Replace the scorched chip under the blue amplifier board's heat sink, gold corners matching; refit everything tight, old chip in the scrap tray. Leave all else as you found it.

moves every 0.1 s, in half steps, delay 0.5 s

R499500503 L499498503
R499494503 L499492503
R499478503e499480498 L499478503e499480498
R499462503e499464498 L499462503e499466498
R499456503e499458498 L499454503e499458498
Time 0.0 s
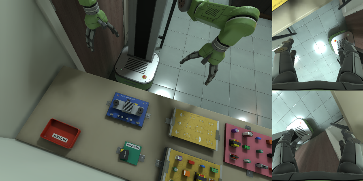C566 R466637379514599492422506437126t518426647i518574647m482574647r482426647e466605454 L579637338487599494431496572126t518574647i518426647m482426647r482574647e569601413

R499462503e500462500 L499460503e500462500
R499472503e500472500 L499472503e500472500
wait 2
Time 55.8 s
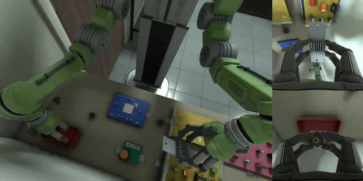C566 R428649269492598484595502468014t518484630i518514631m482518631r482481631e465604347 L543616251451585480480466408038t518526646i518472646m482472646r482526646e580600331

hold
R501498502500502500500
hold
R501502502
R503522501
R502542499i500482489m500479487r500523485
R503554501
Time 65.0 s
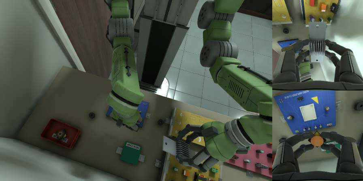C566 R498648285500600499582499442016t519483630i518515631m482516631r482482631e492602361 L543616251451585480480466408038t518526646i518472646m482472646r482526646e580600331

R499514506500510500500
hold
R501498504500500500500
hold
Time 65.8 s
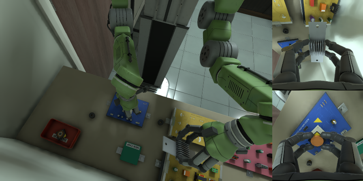C566 R499656298500600500547500412016t519483630i518515631m482516631r482482631e491604374 L543616251451585480480466408038t518526646i518472646m482472646r482526646e580600331

hold
R501500502
hold
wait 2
R502508499498500504500i500484491
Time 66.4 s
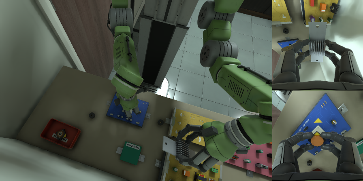C566 R499656298500600500547500412016t519483630i518515631m482516631r482482631e491604374 L543616251451585480480466408038t518526646i518472646m482472646r482526646e580600331

R505516497497500507500
R504516499496500508500
R501512502496500508500
R501510504
R499506503
R499504503
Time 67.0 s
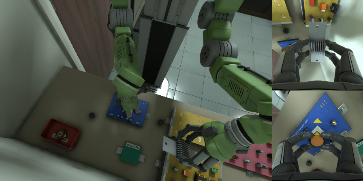C566 R500658297498600499547500412016t519483630i518515631m482516631r482482631e491605374 L543616251451585480480466408038t518526646i518472646m482472646r482526646e580600331

R499502503
R503502505
R506500506
R509500506
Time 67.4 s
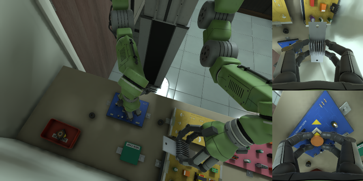C566 R500660297494600497547500412016t519483630i518515631m482516631r482482631e492607375 L543616251451585480480466408038t518526646i518472646m482472646r482526646e580600331

R511500505
R511500505502500496500
R509502506503500493500
R508502504503500491500
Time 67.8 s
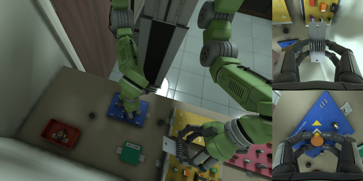C566 R500661298494600497547500412016t519483631i518515631m482516631r482482631e492607375 L543616251451585480480466408038t518526646i518472646m482472646r482526646e580600331

R505504504504500492500
R502506503
R501510502501500497500t500511493i500485492r500519488
hold
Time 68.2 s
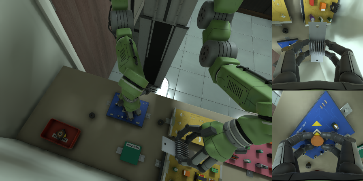C566 R500661298497600498547500412016t519483630i518515631m482516631r482482631e492607375 L543616251451585480480466408038t518526646i518472646m482472646r482526646e580600331

hold
hold
R501512502
R501516502
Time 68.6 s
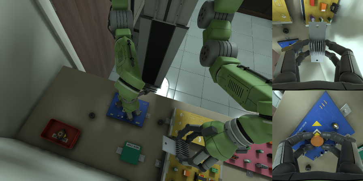C566 R500661298500600499547500412016t519483630i518515631m482516631r482481631e491606374 L543616251451585479480466408038t518526646i518472646m482472646r482526646e580600332

R499518503
R499518503
Rt499510495i500484490r500519491
hold
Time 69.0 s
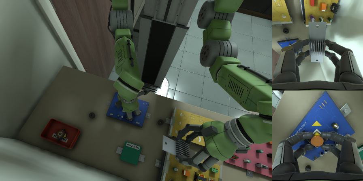C566 R500662297500600499547499412016t519483630i518515631m482516631r482481631e491607374 L543616251451585480480466408038t518526646i518472646m482472646r482526646e580600331

R499508503
R499502503
R499500503
hold
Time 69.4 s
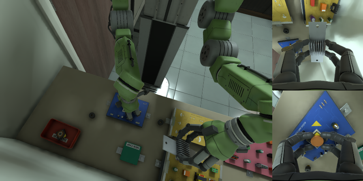C566 R500662297500600499547499412016t519483630i518515631m482516630r482481630e491607374 L543616252451585479480466408038t518526646i518472646m482472646r482526646e580600331

hold
hold
R499502503t500508495i500487493m500487493r500515493
Rt500503499i500495498m500495498r500505498
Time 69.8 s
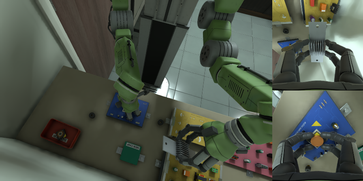C566 R500662297500600500547500412017t518482631i518515631m482516630r482481630e491607374 L543616251451585480480466408038t518526646i518472646m482472646r482526646e580600331

Rt500499500i500501500m500501500r500499500
Rt500498500
Rt500497500i500503500m500502500r500498500
R499500503t500497500i500503500m500503500r500497500
R501496502t500496500i500506500m500505500r500495500
R501488502i500506501m500505501r500494501
R498476501500498500500t500499500i500505500m500504500r500497500
R497464502500494500500m500502500r500501500 L498500504
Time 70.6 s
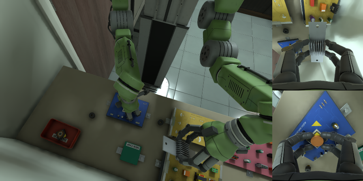C566 R500662297500600500547500412018t519481631i518515630m482517630r482481630e491607374 L543616251451585480480466408038t518526646i518472646m482472646r482526646e580600331

R486452500500474500500i500501500 L487506516502500496500
R469448496500452500500 L473514532503500491500
R450454492500440500500 L455524549505500485500
R435468488500438500500e486502476 L442534562507500481500e487504516
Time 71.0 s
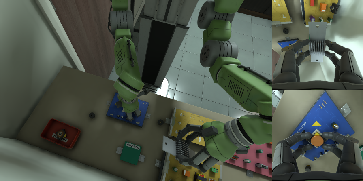C566 R500660297500600500547500412028t519477631i518521631m482521631r482476631e491606374 L543616251451585480480466408038t518526646i518472646m482472646r482526646e580600331

R426478486500438500500e482508473 L437538568508502480500e484502515
R426484486501438502500 L436538571508500480500
R426486486501436502500 L436538571508500480500
R426486486498436501500 L436540571508500480500
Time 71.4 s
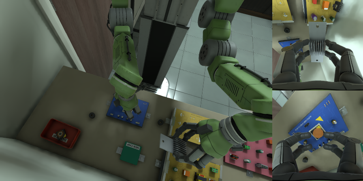C566 R496651296500600500567499426029t519478631i518523631m482523630r482478630e490602372 L540618255455587481479469407038t518526646i518472646m482472646r482526646e577601335

R426486486498436501500e476494475 L436540571510502479500
R426488486500436500500e474488472 L435538572510502479500
R429488487500438500500e472490473 L435540569508500480500
R435488488498442501500e475488476 L435544569508500480500e481502503
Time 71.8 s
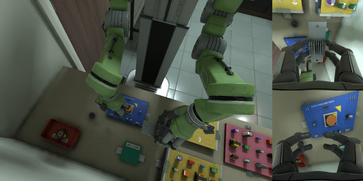C566 R481646293500600500593500464029t519478631i518523631m482523630r482478630e486604366 L526627269468594487475478406038t518526646i518472646m482472646r482526646e572603342

R451490491499456503500e481492482 L440544566508500480500e461502502
R468492495499470503500e487496487 L449546557510502482500e460502498
R484496498498484501500 L468544538506502487500e472504497
L486534519503500493500
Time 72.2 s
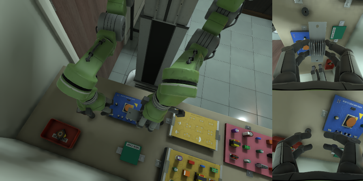C566 R465644289501600501599499510029t519478631i518523631m482523630r482478630e480602361 L513635284484598493471489405038t518526646i518472646m482472646r482526646e566602345

L498520508
hold
hold
hold
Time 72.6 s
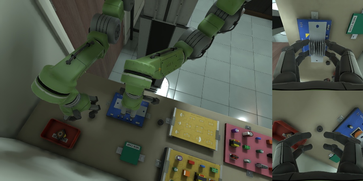C566 R455642287500600500592500539029t519478631i518523631m482523630r482478630e477600358 L501646297498600499470499405038t518526646i518472646m482472646r482526646e559602345

R501498502
hold
L503498501
R504498502 L504498499
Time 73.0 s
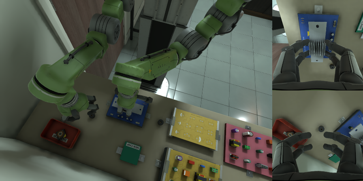C566 R455642287500600500592500539029t519478631i518523631m482523630r482478630e477601358 L500649298500600500470500405038t518526646i518472646m482472646r482526646e558603345

hold
hold
hold
Rt500498502i500502502m500502502r500498502
Rt500488511i500512511m500512511r500487511
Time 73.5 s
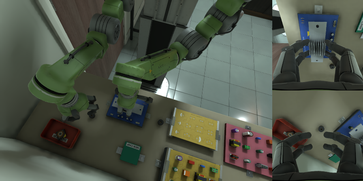C566 R455642287500600500592500539029t519478631i518523631m482523630r482478630e477601358 L500649298500600500470500405038t518526646i518472646m482472646r482526646e559603345

Rt500470517i500531517m500531517r500469517
Rt500461514i500539514m500539514r500460514
Rt500463505i500534506m500534506r500466506
Rt500476499i500523499m500524499r500476499
Ri500512498
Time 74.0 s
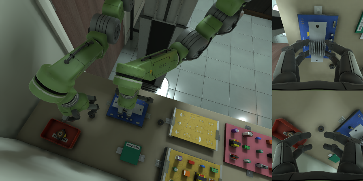C566 R455642287500600500592500539043t519470638i518530638m482530638r482470637e477601358 L500649298500600500470500405038t518526646i518472646m482472646r482526646e559603345

Rm500506499r500494499
hold
R501498502500490500500t500509500i500494500m500493500r500507500 L501502502
R501498502500472500500t500514500i500488500m500488500r500512500 L501506502
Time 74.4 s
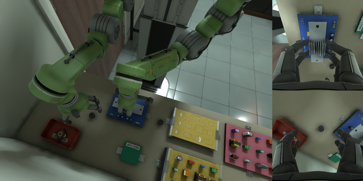C566 R455642287500600500592500539122t519430648i518568648m482568648r482432648e477601358 L500649298500600500470500405038t518526646i518472646m482472646r482526646e559603345

R501498502500448500500i500488500m500489500r500512500e499500496 L501510502
R503498501500424500500t500508500i500489500m500489500r500511500e499496498 L501510502
R503498501500432500500t500505500i500489500m500489500r500511500 L501508502
R502498503500464500500t500505500i500489500m500489500r500511500 L501508502
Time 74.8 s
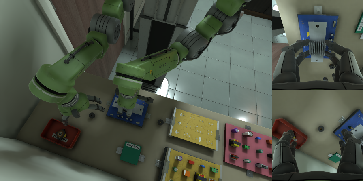C566 R455642287500600500591500542126t519428647i518572647m482572647r482427647e477601358 L500650298500600500470500405038t518526646i518472646m482472646r482526646e559603345

Rt500505500i500489500m500489500r500511500 L504508502
R501498502t500506500i500489500m500489500r500511500 L504510502
Rt500507500i500489500m500489500r500512500 L501512502
Rt500508500i500489500m500488500r500512500 L501512502
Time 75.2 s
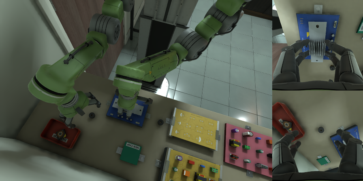C566 R455642287500600500561499579096t519443647i518555647m482555647r482445647e477601358 L500652298500600500470500405038t518526646i518472646m482472646r482526646e559604346

Rt500509500i500488500m500488500r500512500 L501512502
Rt500509500i500488500m500488500r500512500 L503514501
Rt500509500i500490500m500494500r500505500 L504516502
Rt500510500i500494500m500494500r500505500
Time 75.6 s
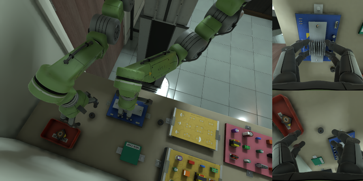C566 R455642287500600500560500580079t519449647i518544647m482544647r482456647e477601358 L500655298500600500470500405038t518526646i518472646m482472646r482526646e559606346

Rt500512500i500496500m500496500r500504500 L503512501
Rt500502499i500496499m500496499r500505499 L504506502
Rt500507498i500487497m500486497r500514497 L504502502
Rt500504500i500500499m500499500r500501500
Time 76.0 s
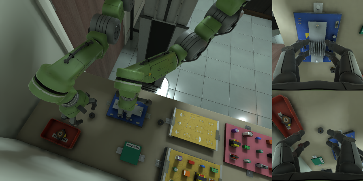C566 R455642287500600500560500580054t519460647i518530647m482531647r482469647e477601358 L500655298499600499470499405038t518526646i518472646m482472646r482526646e559606346

Rt500507499i500494498m500493498r500507498
Rt500502501i500506501m500506501r500494501
hold
R504500502499496498500 Lt500486496i500519495m500520494r500482495
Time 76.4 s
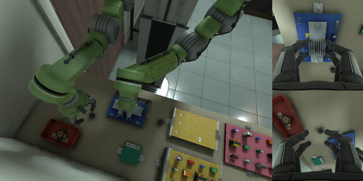C566 R455642287500600500560500580039t519468646i518524646m482525646r482475646e477601358 L500655298500600500470500405038t518526646i518472646m482472646r482526646e559606346

R507502503497492492500i500503501 Lt500499500i500501500m500501500r500499500
R509504503497488488500 L502500503t500501500i500499500m500499500r500501500
R509504503497486485500 Lt500501500i500499500m500499500r500501500
R509506506497486485500 L503500501t500502500i500499500m500499500r500501500
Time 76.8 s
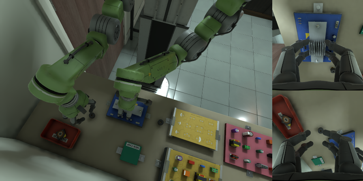C566 R455642287500600500560500580035t519474647i518525646m482525646r482475646e477601358 L500655298500600500470500405038t518526646i518472646m482472646r482526646e559606346

R508506504496486483500 L503498501t500502500i500498500m500498500r500502500
R508508504496486483500 Lt500507500i500494500m500494500r500506500
R508506504495486484500 Li500495500r500506500
R508508504495486484500 L501488502i500498500m500497500r500504500
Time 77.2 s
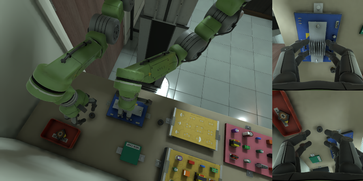C566 R456643287508600499553497584037t519474647i518527647m482527646r482473646e476601358 L500655298500600500470500405043t518528647i518470646m482470646r482528646e559606346

R508508504495486484500 L501468502t500501500m500500501
R507510503493486486500 L517454496502500506500
R505510504493486486500 L545448485506500520500
R505510504493486486500 L572458472510500529500
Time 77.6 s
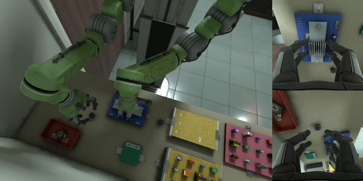C566 R458645288521598497542493590037t519474647i518527647m482527646r482473646e474601359 L500655298500600500470500405054t518534647i518465646m482465646r482533646e559606346

R507510503493486486500 L591478464512500533500
R504510502492488484500 L599496461513498534500
R501510502492488484500 L600500458511498536500
R499512503490486485500 L593510460510500534500
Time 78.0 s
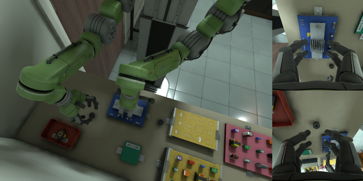C566 R459647288532595496533493594037t519474647i518527647m482527646r482473646e472603360 L504647296493600502470500405054t518535647i518465646m482465647r482534646e563603346

R501512502490486485500 L585528466510500529500
R499512503491488487500 L565538474509500525500
R499510503492490488500 L537540487506500520500
R501506502495494492500 L515530497502500511500
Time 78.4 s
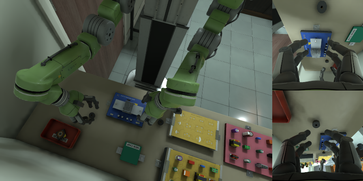C566 R460649289543590495523495597037t519474647i518527647m482527646r482473646e470604359 L523644288467594510471500404054t518535647i518465646m482465647r482534646e575605349

hold
L501502502500498500500
L499500503
hold
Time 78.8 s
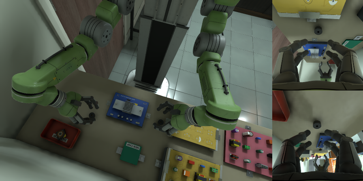C566 R460652289553584494513499599037t519474647i518527647m482527646r482473646e467605359 L536651283449584516471500404054t518535647i518465646m482465647r482534646e580609348

hold
hold
hold
R504510502 L497510502t500495500i500505500m500505500r500495500
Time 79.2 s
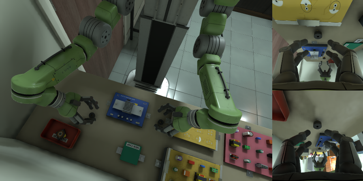C566 R460652289554584493512500599037t519474647i518527647m482527646r482473646e467605359 L536652283448584516471500404054t518535647i518465646m482465647r482534646e580610349

R507522503499498498500 L492520503500502500500
R506526501 L492524503t500495500i500505500m500506500
R502522499 L497524502t500496500i500505500m500505500r500496500
R501520502 L499520503t500491498i500511498m500512497r500489498
R502516503 L502516503t500498500i500502500m500502500r500499500
R501510504 L502510503r500500501
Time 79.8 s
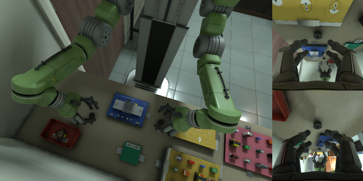C566 R461655289554584494512500599037t519474647i518527647m482527646r482473646e467607359 L535654283448584516471500404047t518531647i518468647m482468647r482531646e580611349

Li500497501m500496501r500503501
hold
hold
Rt500506500i500494500m500495500r500505500 Lt500494500i500505500m500506500r500494500
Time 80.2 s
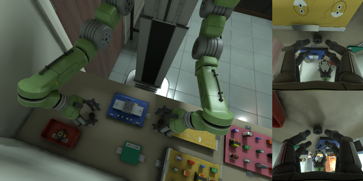C566 R461659289555584494511500599037t519474647i518527647m482527646r482473646e467609359 L535659283448584516470500404032t518524646i518476646m482477646r482524645e580613349

Rt500511500i500489500m500489500r500510500 Lt500488500i500511500m500512500r500489500
Rt500512500i500488500m500488500r500511500 Lt500487500i500512500m500512500r500488500
R501498502t500505500i500489500m500489500r500511500 Lt500495500r500492500
Rt500506497i500490496m500493497r500507497 Lt501488494i500518492m500516493r500484493
Rt500519490i500471485m500478488r500522488 Lt501476487i500535480m500530482r500470482
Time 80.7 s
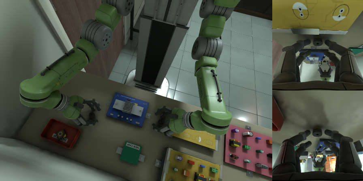C566 R461660289554584494511500599035t519475647i518526647m482526646r482474646e467609359 L535660283448584516471500404036t518526647i518474647m482474647r482526647e580613349

Rt500531482i500458473m500466477r500534477 Lt500468480i500544470m500537473r500463473
Rt500534480i500456470m500468477r500532477 Lt500468481m500529479r500471479
R501490502t500535480i500454469m500471480r500529480 L501492502t500466480i500546470m500531479r500470479
R501478502t500534481r500529481 L501478502t500467481m500530479r500470480
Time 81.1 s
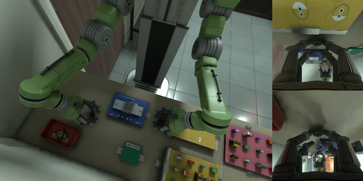C566 R461660289554584494512500599023t519481648i518520648m482514646r482485646e467609359 L535660283448584516471500404023t518518648i518480648m482486647r482515647e580613349

R505460504500504500500 L498462504
R509442506501508502500 L490446507
R525432512501510502500 L479442512
R549438523500510500500 L465448520
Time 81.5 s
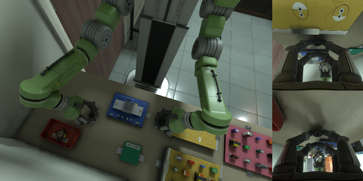C566 R461660289555584494512500599019t519483646i518518646m482505640r482495640e467609359 L535660283448584516471500404019t519517646i518481646m482495641r482505641e580613349

R569458531500510500500 L449458529
R579480537500510500500 L437472535
R583498539501510497500 L432488535
R582508537501510497500 L434502534
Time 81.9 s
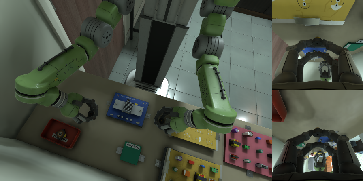C566 R463648289553584491517500599019t519483646i518518646m482505641r482495641e469604362 L533649284448584516471500404019t518516646i518481646m482496641r482505641e580609349

R567516530502510499500 L447514528
R544522519 L464522519
R521522510501504497500 L481520510
R508512504499502498500
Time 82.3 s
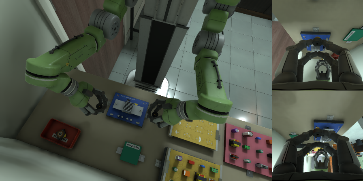C566 R479643297552584486524501597019t519483646i518518646m482505641r482495641e479606374 L520643290449584516471500404019t518516646i518481646m482496641r482505641e578607351

hold
R501498502
hold
hold
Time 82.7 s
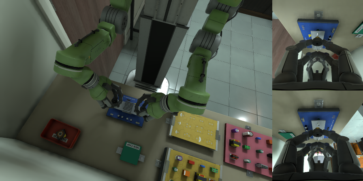C566 R489647301552584484530500595019t519483646i518518646m482505641r482495641e484610382 L511647294448584516471500404019t518516646i518481646m482496641r482505641e577610352

R498504501 L501504502
R497510499 L501508502
R498510501 L501508502
R501508502 L500506500
R501506502500500500500 L501506502
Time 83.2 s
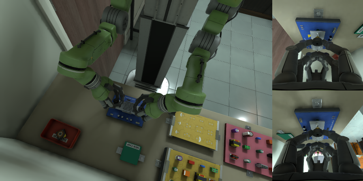C566 R489647301552584483530500595019t519483646i518518646m482505641r482495641e484610382 L511647294448584516471500404019t518516646i518481646m482496641r482505641e577610352

R501506502 L501508502
R499506503 L501508502
R500506500500502500500 L501506502500504500500
R500504500500516500500 L502504503500518500500
